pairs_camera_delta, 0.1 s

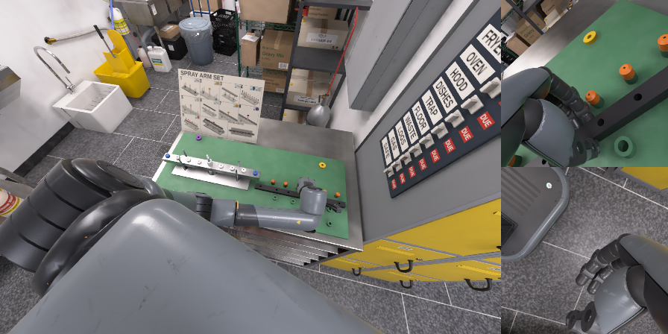R 272 725 626, -40 90 16, 31 -3 95, 32, tips 17 23 124, 26 71 125, 6 71 124, -15 71 121. L 228 119 766, -1 54 84, -23 82 -52, 17, tips 17 -29 123, 25 -62 125, 6 -62 124, -13 -41 58. Base. Head 31 57. Camera 1620, 0 -54 -84

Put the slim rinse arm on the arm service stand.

R: position x=+0 y=+0 z=+0 grip=-1 thumb thumb_x=+0 thumb_y=+0 thumb_z=+0 index index_x=+0 index_y=+0 index_z=-1 middle middle_x=+0 middle_y=-1 middle_z=+0 ring ring_x=+0 ring_y=+0 ring_z=+0 | L: position x=+0 y=-3 z=-5 grip=-15 thumb thumb_x=+2 thumb_y=-20 thumb_z=-6 index index_x=-1 index_y=+12 index_z=-4 middle middle_x=+0 middle_y=+9 middle_z=-4 ring ring_x=+0 ring_y=-1 ring_z=-2 | base forward=+0 left=+0 turn_left=+0.0
